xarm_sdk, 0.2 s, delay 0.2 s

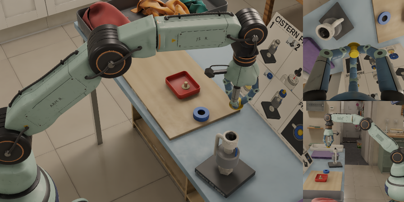R 581 -150 224, 1 1 -100, 73 68 1, 17, tips 0 -16 146, 16 9 146, -14 7 146. Base. Camera -10 -906 1131, 28 66 -70, 91 -40 -1
arm.set_servo_cartesian([581.2, -150.3, 223.7, 179.3, 0.2, 132.9])
arm.set_gripper_position(104)
arm.move_thumb(0.0, -16.3, 145.9)
arm.move_index(15.9, 9.4, 146.1)
arm.move_middle(-13.5, 7.2, 146.1)
base.move(0.0, 0.0, 0.0)

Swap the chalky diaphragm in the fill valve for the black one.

arm.set_servo_cartesian([531.3, -214.8, 226.4, 179.7, -0.1, 128.1])
arm.set_gripper_position(16)
arm.move_thumb(0.0, -4.3, 140.0)
arm.move_index(0.1, -0.1, 137.2)
arm.move_middle(1.5, -0.9, 138.0)
